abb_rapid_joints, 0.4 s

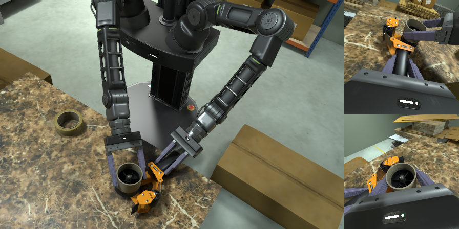R joints -33 81 -4 61 138 9 15, 678 309 69, 56 64 -52, 79 -60 11, 82. L joints 73 44 34 117 110 23 -3, 556 362 27, 81 -26 -53, -27 -96 7, 40. Torso joints 523. Camera 1024 563 930, -59 -25 -77, -52 85 12
T_ROB_R: MoveAbsJ [-32.7,80.6,-3.7,61.1,137.8,9.3,14.9], vmax, fine, tool0;
T_ROB_R: g_MoveTo 81.9;
T_ROB_L: MoveAbsJ [73.2,43.8,33.8,117.0,109.7,22.7,-2.8], vmax, fine, tool0;
T_ROB_L: g_MoveTo 39.5;
Set_torso [523.3];

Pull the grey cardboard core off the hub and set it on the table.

T_ROB_R: MoveAbsJ [-33.3,78.3,-3.3,62.6,137.5,8.7,15.2], vmax, fine, tool0;
T_ROB_R: g_MoveTo 80.4;
T_ROB_L: MoveAbsJ [72.7,45.2,32.9,116.1,110.2,22.1,-3.8], vmax, fine, tool0;
T_ROB_L: g_MoveTo 0.3;
Set_torso [522.4];
